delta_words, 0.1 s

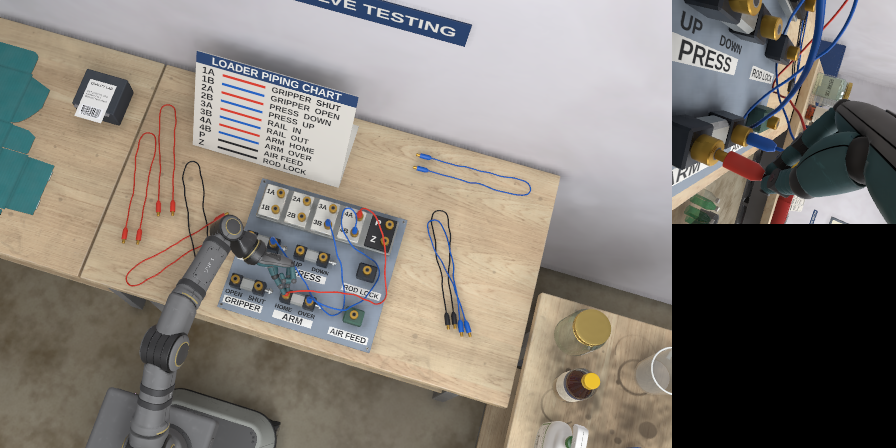R -94 1858 392, 18 60 -78, 97 0 23, 0, tips 11 33 106, 14 44 106, 6 37 57. Base. Camera 1957, 2 96 29, 100 -2 0

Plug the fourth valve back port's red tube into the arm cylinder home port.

R left 2 down 3 away 2 tipaway 8 tipleft 2 open 1t502511497i501492498m500500499 B500500500
